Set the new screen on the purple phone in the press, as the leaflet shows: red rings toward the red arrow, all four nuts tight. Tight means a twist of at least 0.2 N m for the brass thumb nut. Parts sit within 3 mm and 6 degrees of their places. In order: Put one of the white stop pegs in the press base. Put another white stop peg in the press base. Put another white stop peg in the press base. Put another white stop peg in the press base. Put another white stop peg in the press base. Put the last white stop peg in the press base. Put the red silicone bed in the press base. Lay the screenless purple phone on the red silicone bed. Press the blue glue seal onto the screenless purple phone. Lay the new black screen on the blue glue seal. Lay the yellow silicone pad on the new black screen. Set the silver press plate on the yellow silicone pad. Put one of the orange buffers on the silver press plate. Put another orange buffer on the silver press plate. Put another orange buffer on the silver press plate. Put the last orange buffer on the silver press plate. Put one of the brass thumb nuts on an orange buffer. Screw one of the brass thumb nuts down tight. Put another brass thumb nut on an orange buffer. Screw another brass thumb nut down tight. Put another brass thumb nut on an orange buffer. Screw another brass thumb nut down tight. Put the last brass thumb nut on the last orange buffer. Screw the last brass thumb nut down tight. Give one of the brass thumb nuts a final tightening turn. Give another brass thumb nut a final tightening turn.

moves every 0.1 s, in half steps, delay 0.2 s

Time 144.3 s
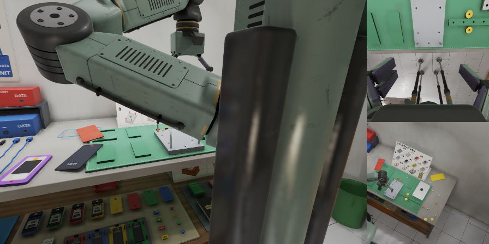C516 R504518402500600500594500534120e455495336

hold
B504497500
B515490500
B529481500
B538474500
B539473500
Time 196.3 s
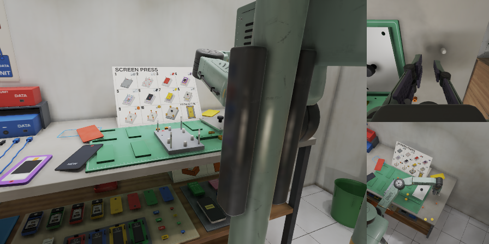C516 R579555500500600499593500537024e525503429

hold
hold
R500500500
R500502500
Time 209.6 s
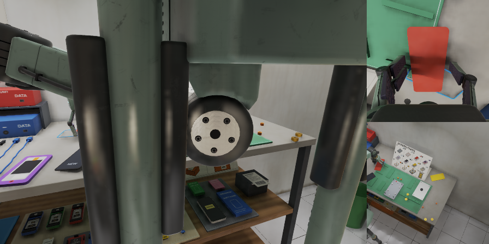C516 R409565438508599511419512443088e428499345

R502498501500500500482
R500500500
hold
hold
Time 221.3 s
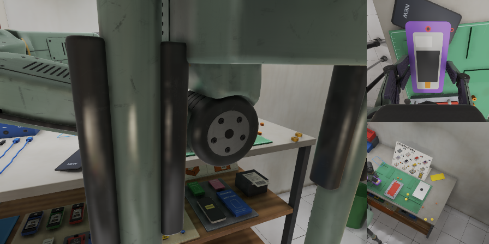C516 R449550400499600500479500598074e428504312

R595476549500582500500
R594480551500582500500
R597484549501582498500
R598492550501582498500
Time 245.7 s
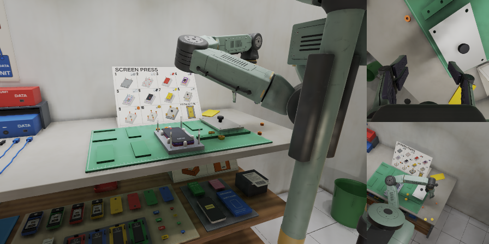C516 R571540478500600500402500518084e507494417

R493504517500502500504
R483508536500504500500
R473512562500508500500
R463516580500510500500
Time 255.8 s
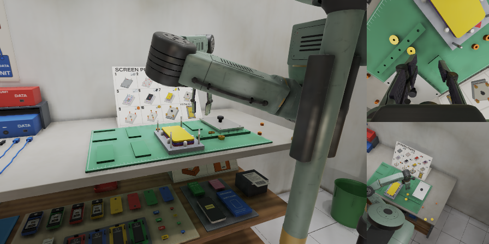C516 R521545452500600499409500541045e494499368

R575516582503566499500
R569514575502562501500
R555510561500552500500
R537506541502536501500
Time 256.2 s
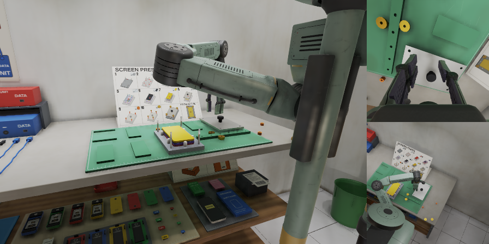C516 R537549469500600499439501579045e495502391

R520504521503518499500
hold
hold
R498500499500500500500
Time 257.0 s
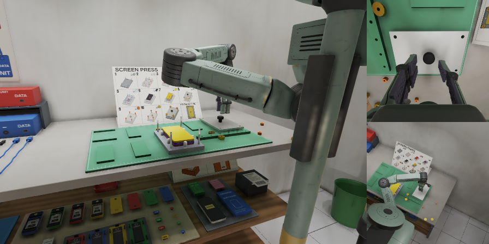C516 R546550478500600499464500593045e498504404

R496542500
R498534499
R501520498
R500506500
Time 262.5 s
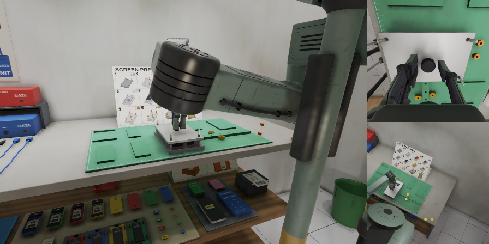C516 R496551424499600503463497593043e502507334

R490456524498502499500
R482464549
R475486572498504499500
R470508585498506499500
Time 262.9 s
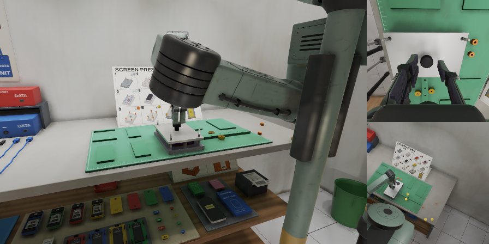C516 R495545426499600503464497593038e502504336

R466524590497506501500
R466534590497506501500
R469540582
R474544574500504500500
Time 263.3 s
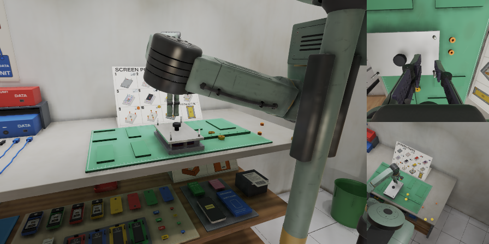C516 R489545443500600501467500594028e496502354

R483544547
R491538522
R498522506501502503500
R500510500
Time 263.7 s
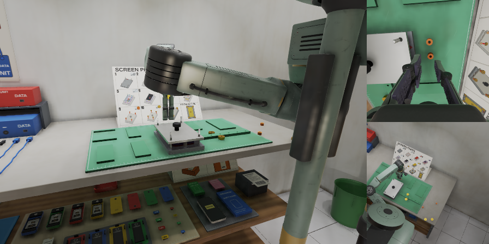C516 R484554457501600499469501595028e493505368

hold
hold
R500518500
R498536499500498500500
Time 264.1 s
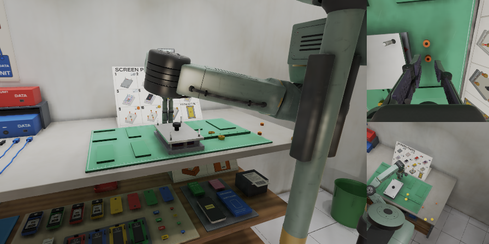C516 R484557458500600499470501596028e492507369

R498542499
R498536499
R500520500
R500508500
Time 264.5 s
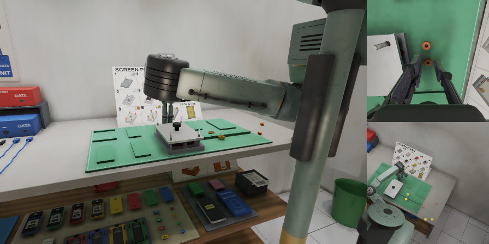C516 R483563458500600499469501595028e492509368

hold
R500500500500500500481
hold
hold
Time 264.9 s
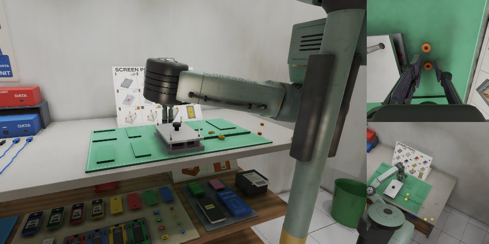C516 R483565458500600499469501595028e492511368

hold
hold
hold
hold
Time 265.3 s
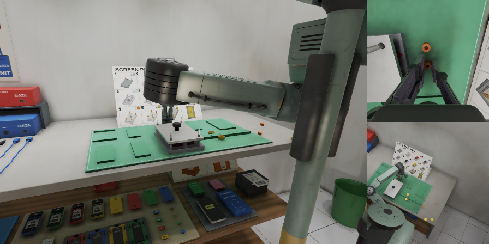C516 R483565458500600499469501595014e492511368

R500500500500500500494
hold
hold
hold
hold
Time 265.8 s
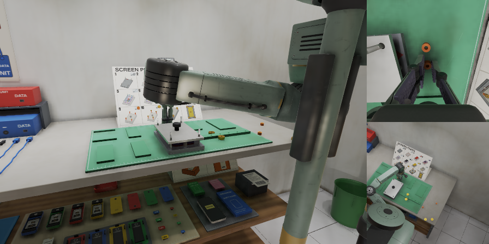C516 R483565458500600499469501595014e492511368

R500482500
R503462499
R514440493
R528426485500500500504
R539420479
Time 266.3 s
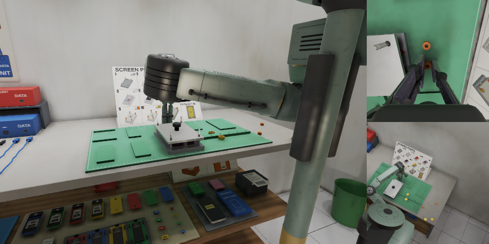C516 R484560458500600500469500595013e492509368

R547420474
R556432469
R556450469
R539482479
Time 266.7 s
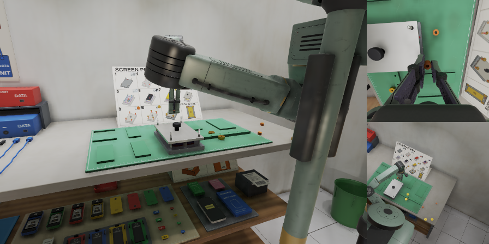C516 R492544453499600500469500595013e494501365

R522508489499500497500
R506516496
hold
hold
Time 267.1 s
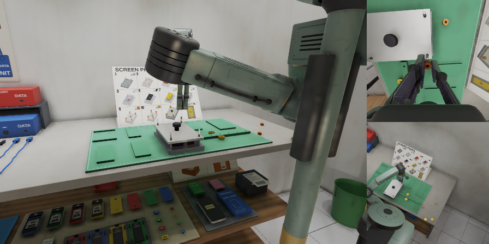C516 R500541449500600499470500595014e495498361

hold
R500518500
R502534501
R500540500
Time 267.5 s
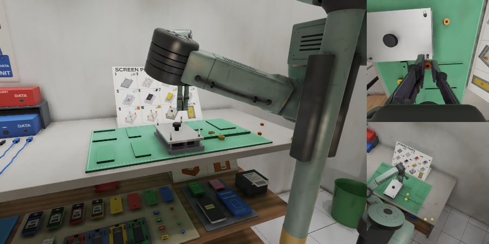C516 R500542449500600499469500595014e495498360

R500532500
R500528500
R500528500
R500526500
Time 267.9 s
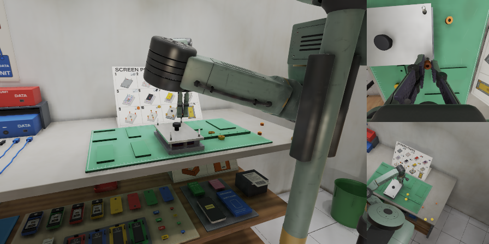C516 R500549449500600499470501595014e494501360

R500522500
R500514500
hold
hold
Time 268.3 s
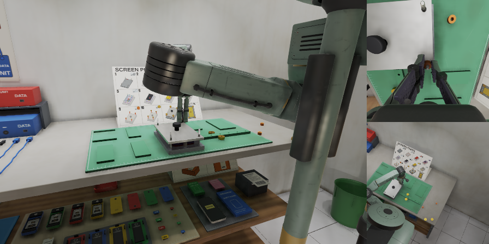C516 R500554449500600499469501595014e494504360

R500500500500500500514
R500500500500500500512
hold
hold
hold
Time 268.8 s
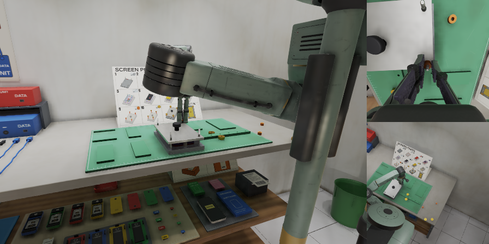C516 R500554449500600499469501595017e494504359

hold
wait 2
R500482500
R497464501500500500503
R476448505
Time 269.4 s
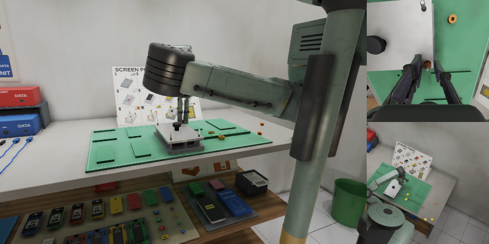C516 R500554449500600499469501595026e494504359

R452448511
R427476516
R416516516
R420546515
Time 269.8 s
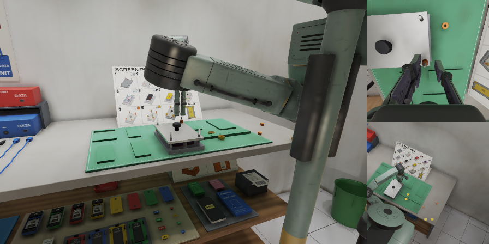C516 R495545450500600500469500595029e495500361

R429558515
R452552511
R472540506
R486522503
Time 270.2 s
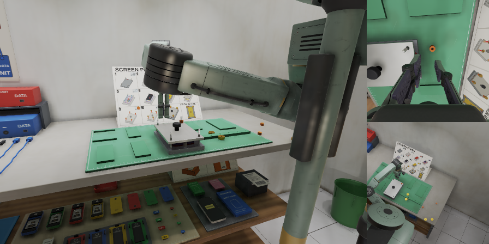C516 R479551453501600499469501595029e493505366

hold
hold
hold
R501520498500502500500
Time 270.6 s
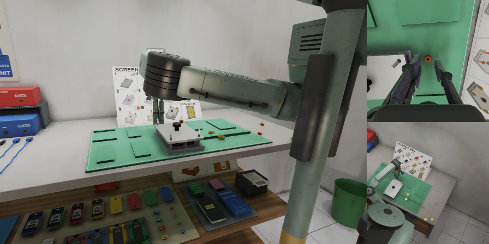C516 R475557454500600499469501595029e492508367

R501536498
R500542500
R500536500
R500522500
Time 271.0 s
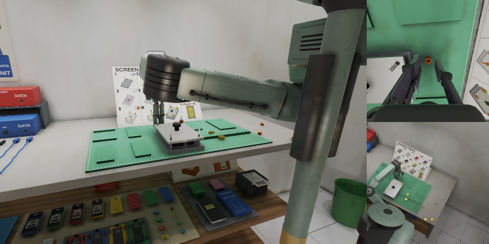C516 R475560454500600499470501596029e492509366

R500508500
hold
R502500501500500500480
hold
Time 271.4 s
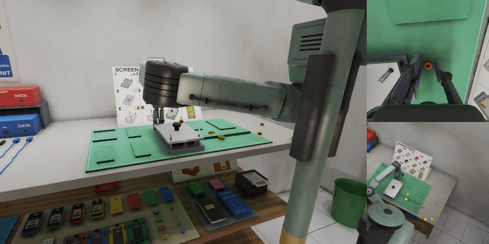C516 R475565454500600499470501595029e492512366

R500500500
hold
hold
hold
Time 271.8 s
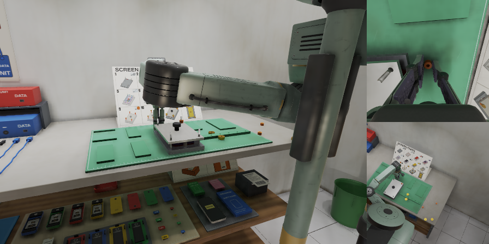C516 R475565454500600499470501595014e492512366

R500500500500500500494
hold
hold
hold
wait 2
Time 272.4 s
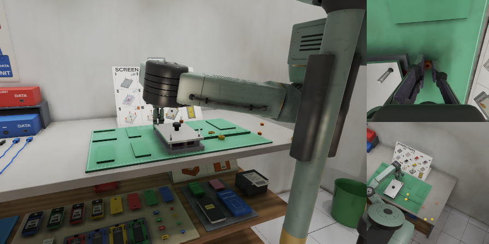C516 R475565454500600499470501595014e492512366

hold
hold
R502478496
R501452492
R502422479
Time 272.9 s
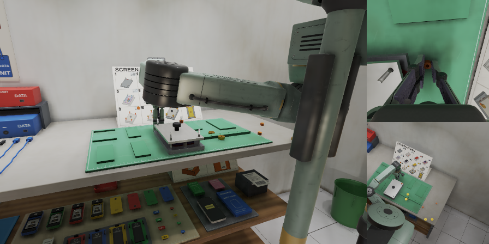C516 R475565454500600499470501595014e492512366

R503406465
R508404449
R509416441
R506456453
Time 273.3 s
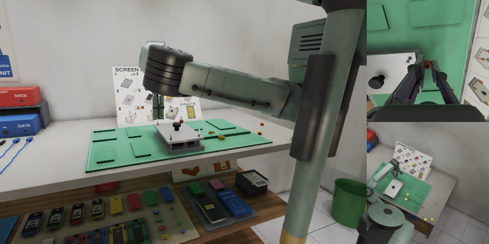C516 R476549449500600500470500595014e493505363

R503494471
R503512488
hold
R500500500
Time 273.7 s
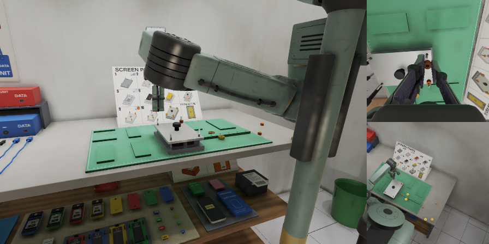C516 R477541440500600500470500596014e496500355

hold
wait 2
R500518500
R500534500
R500540500
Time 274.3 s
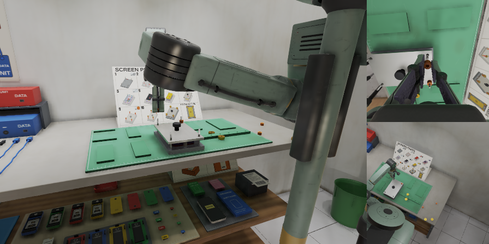C516 R477541440500600499470501595014e496500354

R500532500
R501528498
R500528500
R500526500
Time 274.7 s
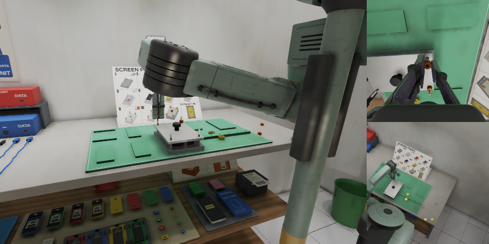C516 R477548440500600499470501595014e495504353

R500522500
R500514500
hold
hold
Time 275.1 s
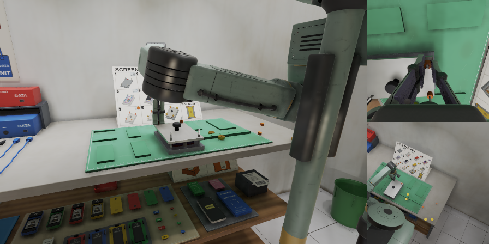C516 R477554440500600499470501596014e495507353

R500500500500500500514
R500500500500500500512
hold
hold
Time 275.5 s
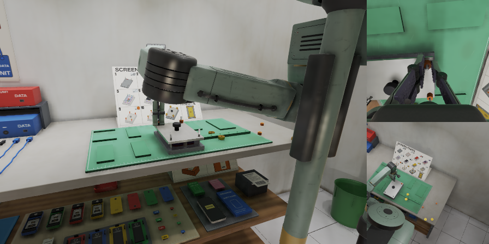C516 R477554440500600499470501595015e495507353

hold
hold
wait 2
R500480500
R506462502500500500503
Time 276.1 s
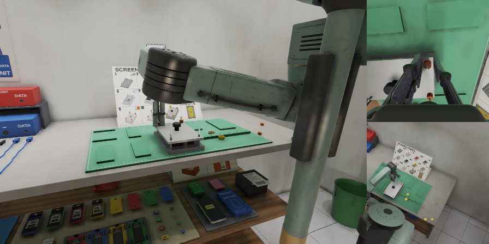C516 R477554440500600499470501595026e495507353

R536456512
R571462522
R591470530
R599478533
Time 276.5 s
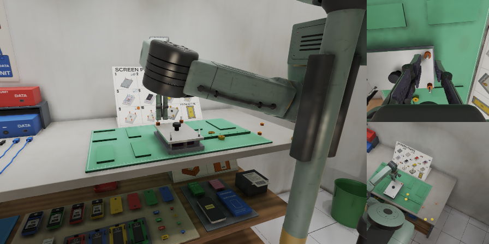C516 R482547441500600499470500595029e495504354

R601490532
R601500532
R603508533
R601514534
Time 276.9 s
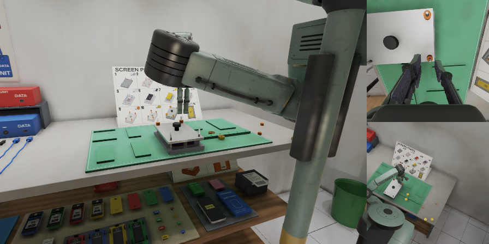C516 R502544448500600499470500595029e495499359

R602516535
R601516532
R603514533e505480562
R603516533
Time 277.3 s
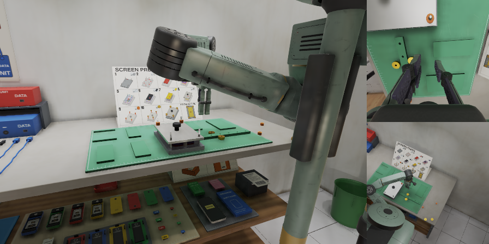C516 R524546455499600499470501595029e495496369

R601516534
R601514534e507504583
R601514532e508520592
R599516532e516516593
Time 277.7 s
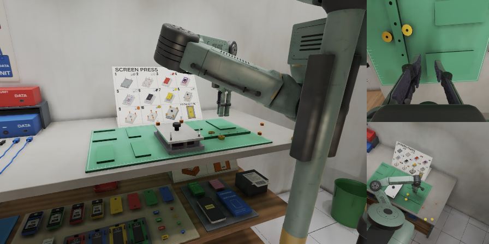C516 R545550462499600499470501595029e497492384

R597516533
R595514532
R572510525
R550506516e518510546
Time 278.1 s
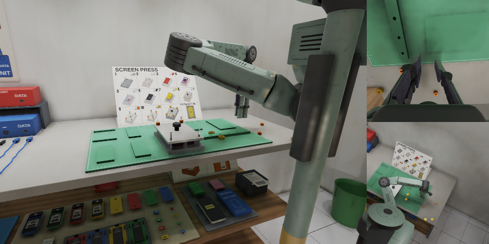C516 R566553468500600499470501595029e501494403

R525502508e505514524
Re499512508
hold
hold
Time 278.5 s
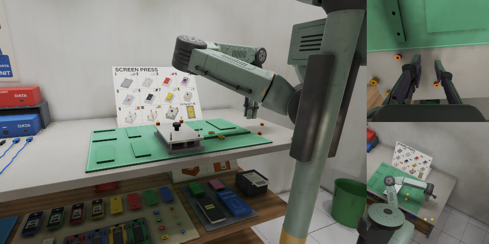C516 R575554471500600499470501595029e505494414

hold
B499500500
B490500500
R500500500 B475501500
B461501500
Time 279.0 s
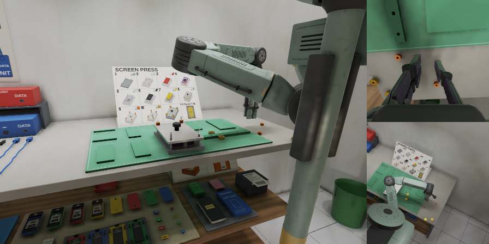C516 R575554471500600499470501595029e505495414

B455501500
B458500500
B471500500
hold
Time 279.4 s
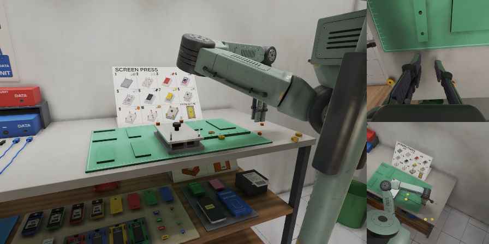C516 R580554456500600499470501595029e510495401

R499504504500500500500
hold
hold
hold
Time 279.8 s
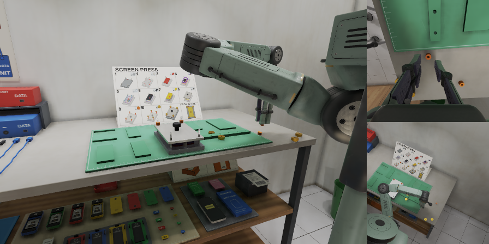C516 R582554452500600500470500595029e512495394

hold
R500514500
R500528500
R502542501
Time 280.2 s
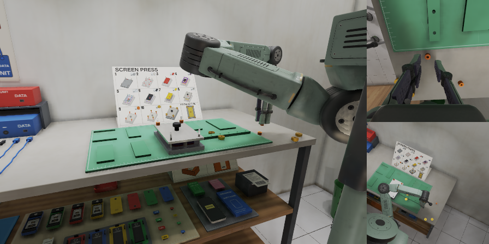C516 R582554452500600500470500595029e512495394

R502546501
R501540498
R500528500
R500516500
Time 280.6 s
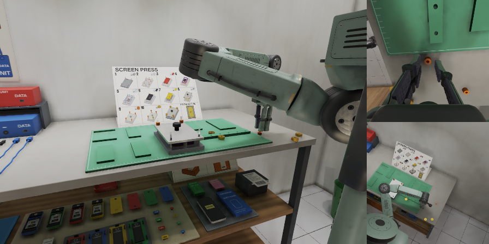C516 R582563452500600499470501595029e511498396

hold
hold
R500500500500500500480
hold
hold
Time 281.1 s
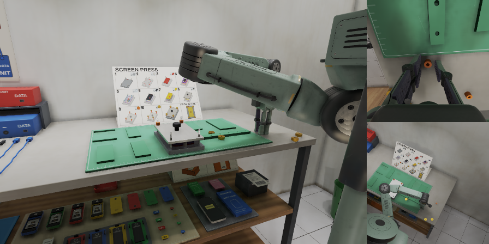C516 R582566452500600500470500595029e511500396

hold
hold
hold
hold
